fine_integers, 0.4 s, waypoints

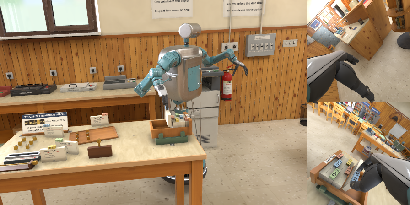R 259 -578 193, 14 11 -98, 68 -73 1, 20, tips 15 22 124, 16 70 125, 6 45 62. L 345 470 220, 0 0 -100, -85 -52 0, 96, tips 15 12 123, 21 -106 124, 4 -106 125. Base. Camera 1037 -1649 631, -61 74 -30, 78 62 -5
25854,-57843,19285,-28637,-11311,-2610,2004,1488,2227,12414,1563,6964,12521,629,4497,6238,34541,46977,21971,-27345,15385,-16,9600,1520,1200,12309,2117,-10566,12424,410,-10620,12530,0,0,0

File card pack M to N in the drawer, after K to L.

25876,-57770,14905,-28656,-11324,-2636,468,1620,3831,12009,1657,5445,12129,629,4500,6229,34533,47017,21955,-27347,15385,-22,9600,1520,1200,12309,2117,-10566,12424,410,-10620,12530,-11,-10,-1
